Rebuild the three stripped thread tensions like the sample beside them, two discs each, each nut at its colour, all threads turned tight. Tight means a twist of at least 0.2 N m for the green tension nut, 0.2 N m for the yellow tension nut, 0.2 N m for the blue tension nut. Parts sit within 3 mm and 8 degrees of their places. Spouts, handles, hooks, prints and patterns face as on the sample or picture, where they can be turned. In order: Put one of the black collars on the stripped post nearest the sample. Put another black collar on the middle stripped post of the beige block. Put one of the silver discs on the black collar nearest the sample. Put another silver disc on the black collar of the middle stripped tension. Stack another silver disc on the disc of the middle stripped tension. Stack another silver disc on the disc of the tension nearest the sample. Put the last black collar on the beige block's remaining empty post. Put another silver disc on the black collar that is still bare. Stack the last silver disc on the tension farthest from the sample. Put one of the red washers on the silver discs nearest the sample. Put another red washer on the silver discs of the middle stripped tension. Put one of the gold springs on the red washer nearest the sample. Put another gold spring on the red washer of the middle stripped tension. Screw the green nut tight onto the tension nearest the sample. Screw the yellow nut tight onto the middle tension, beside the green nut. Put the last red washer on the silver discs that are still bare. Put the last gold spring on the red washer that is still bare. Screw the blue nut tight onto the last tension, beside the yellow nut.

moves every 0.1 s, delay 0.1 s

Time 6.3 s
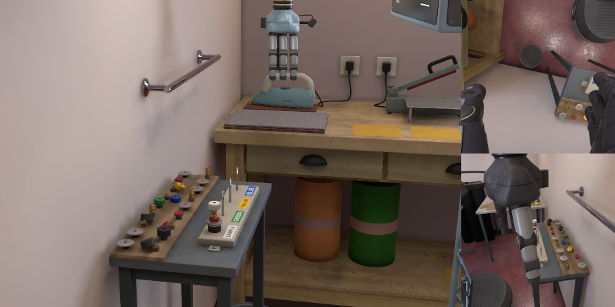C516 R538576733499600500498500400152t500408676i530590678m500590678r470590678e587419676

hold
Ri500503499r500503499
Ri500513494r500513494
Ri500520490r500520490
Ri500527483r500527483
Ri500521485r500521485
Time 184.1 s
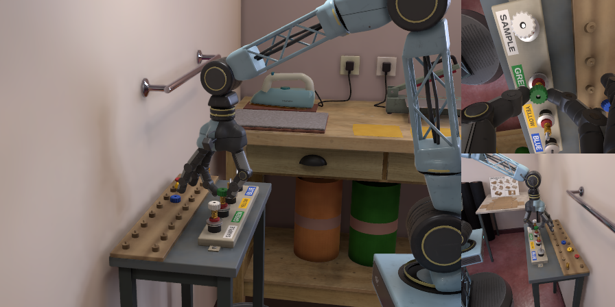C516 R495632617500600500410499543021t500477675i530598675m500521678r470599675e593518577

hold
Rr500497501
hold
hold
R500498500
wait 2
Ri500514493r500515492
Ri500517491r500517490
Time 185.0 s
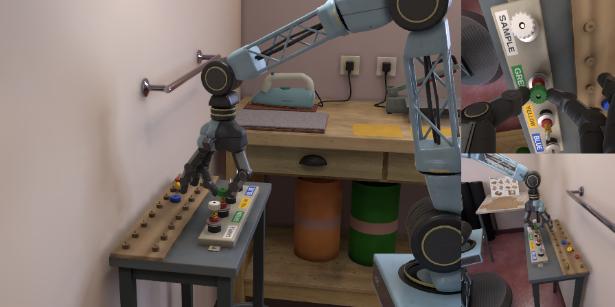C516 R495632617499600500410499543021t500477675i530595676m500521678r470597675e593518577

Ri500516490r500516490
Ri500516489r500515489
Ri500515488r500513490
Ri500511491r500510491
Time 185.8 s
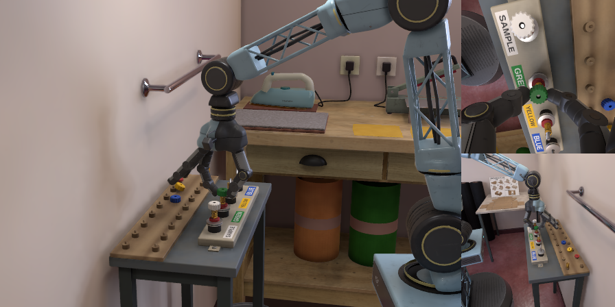C516 R495632617499600500410499543021t500477675i530625657m500521678r470626655e593518577

R500498500500509500500
R500498500500519500500
R501498500500531500500
R501498500500539500500
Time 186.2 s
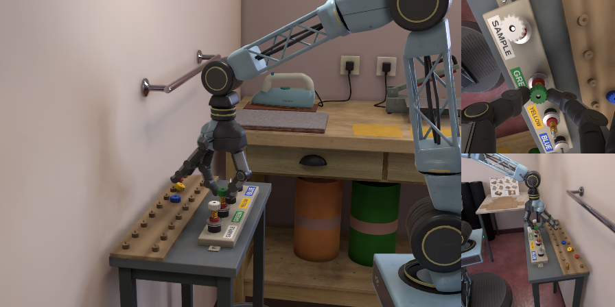C516 R495632617499600500423499563021t500477675i530624658m500521678r470626655e594518576

R500498500499543500500
R500498500499542500500
R500498500500533500500
R500498500500523500500
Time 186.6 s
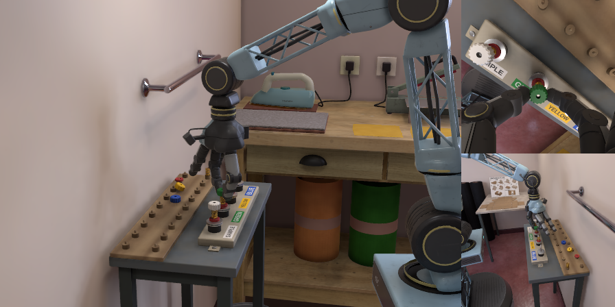C516 R495632617499600500468500595021t500477675i530624658m500521678r470626655e594518576

R500498500500512500500
hold
hold
hold
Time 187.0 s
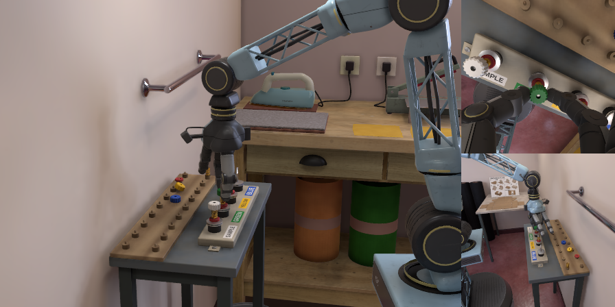C516 R495632617499600500478500598021t500477675i530624658m500521678r470626655e594518576

hold
R500498500500508500500
R500498500500519500500
R500498500500530500500
R500498500499538500500
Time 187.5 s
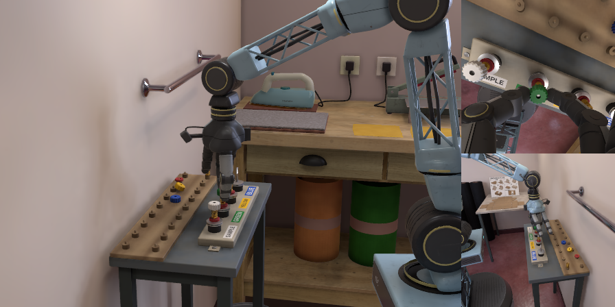C516 R495632617499600500495500600021t500477675i530624658m500521678r470626655e594518576

R500498500499542500500
R500498500500542500500
R500498500500534500500
R500498501500523500500
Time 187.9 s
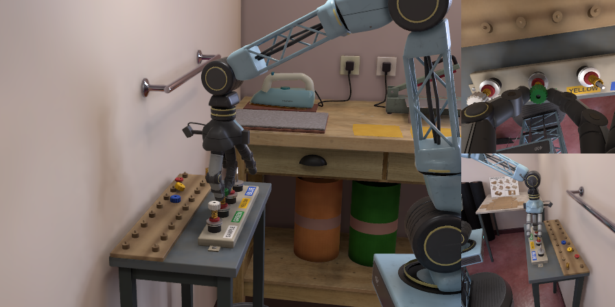C516 R495632617499600500550500587021t500477675i530624658m500521678r470626655e593518576

R501498501500512500500
hold
hold
R500498501500508500500
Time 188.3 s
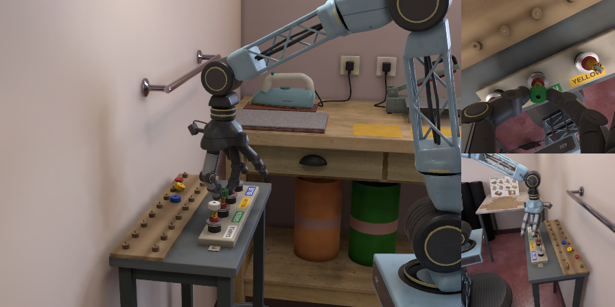C516 R495632616499600500563500578021t500477675i530624658m500521678r470626655e593518576

R500498501500519500500
R501498501500531500500
R501498501500539500500
R501498501500543500500
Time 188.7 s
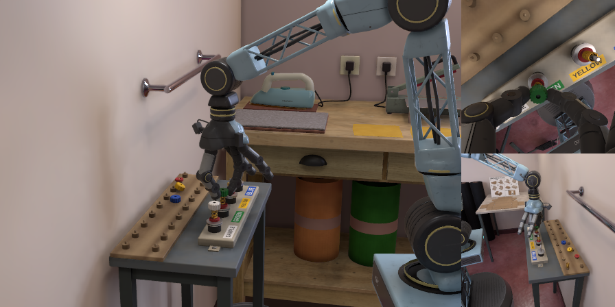C516 R494632616500600500584500555021t500477675i530624658m500521678r470626655e593518576

R501498501500542500500
R501498501500533500500
R501498501500522500500
R501498501500511500500
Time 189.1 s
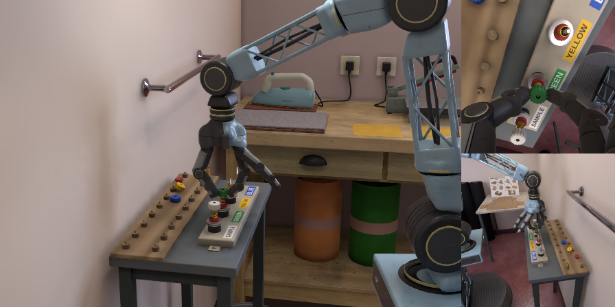C516 R494632616500600500600500506021t500477675i530624658m500521678r470626655e593518575

hold
hold
R501498501500505500500
R501498501500511500500
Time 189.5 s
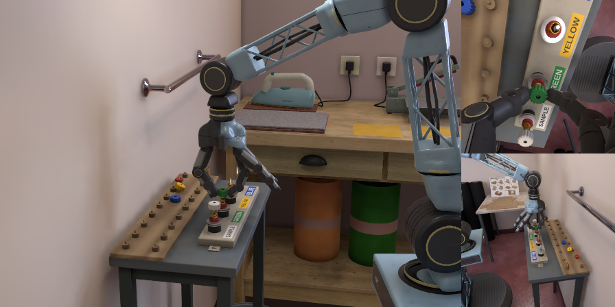C516 R494632616500600500600500499021t500477675i530624658m500521678r470626655e593518575

R501498500500512500500
R501498500500510501500
R501498501500506501500
R501498501500503500500
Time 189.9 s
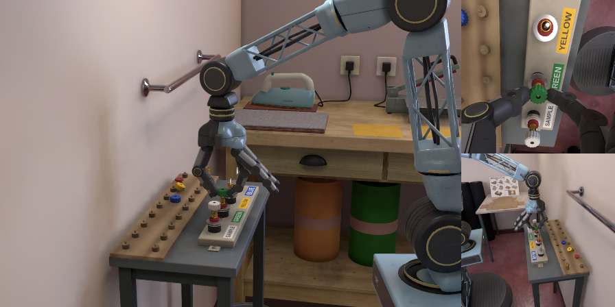C516 R494632616499600500599501483021t500477675i530624658m500521678r470626655e593518575

hold
hold
R502498500500499500500t500521491i500503497m500467484r500500501
R501498500500498500500t500507497i500501499m500488496
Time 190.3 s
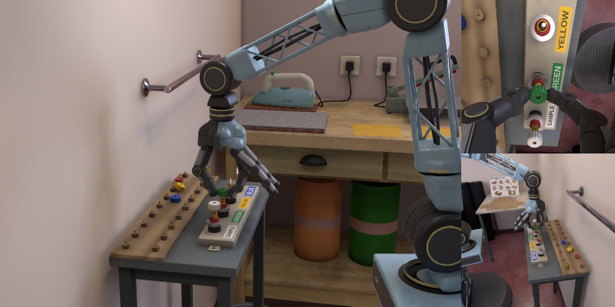C516 R494632616500600500598500482021t500477675i530624658m500521678r470626655e593518575

Rt500499500i500501500m500500501r500499500
R501498501500498501500m500501500
R501499501500498501500i500501499r500499500
R501500500500498500500t500500499i500499501m500500499r500498501
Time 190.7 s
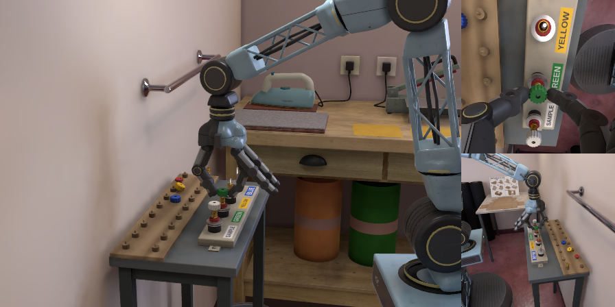C516 R494631617499600500599501484026t500474676i530623658m500523678r470622659e593518575

R500500499500498499500t500498499m500502499r500504495
R500500499500496500500t500496500i500501500m500505500r500499500
R500500500500488500500t500495500m500505500r500502498
R501500500500478500500t500497500r500504497
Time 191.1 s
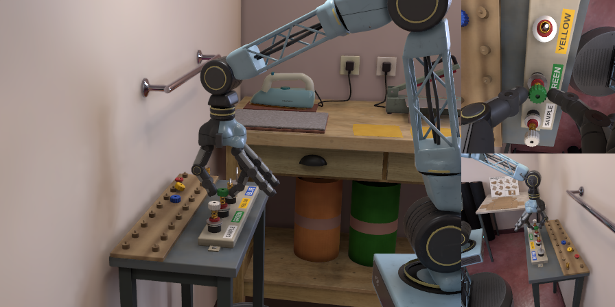C516 R494631617499600500599501489031t500472675i530624657m500526678r470617664e593518575

R500500500500468500500m500501500
R501500500500461500500r500505496
R501500501500458500500r500505496
R500500501500457500500i500502498r500505496
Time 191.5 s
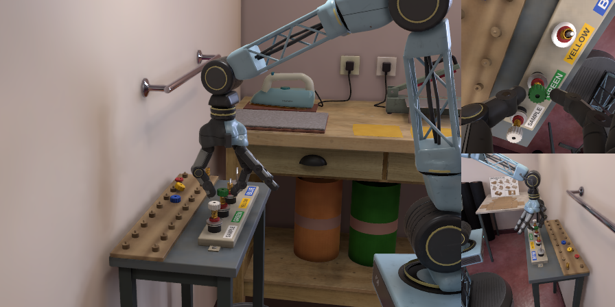C516 R495631617499600500594500535035t500469675i530623659m500528678r470620661e593518576

R500499500499457500500
R500500500500457500500
R501500500500457500500
R501500501500457500500i500503497
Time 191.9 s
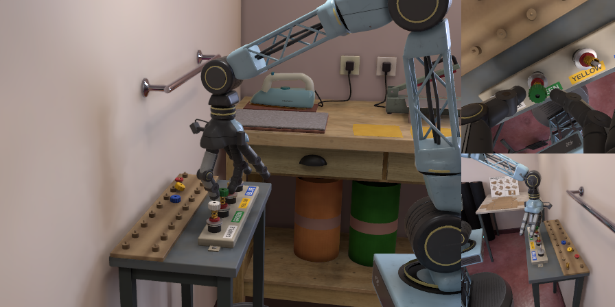C516 R495631617499600500557500583035t500469675i530623659m500528678r470624657e594518576

R500500501500457500500
R500500501500457500500
R500500500500457500500
R500500501500457500500
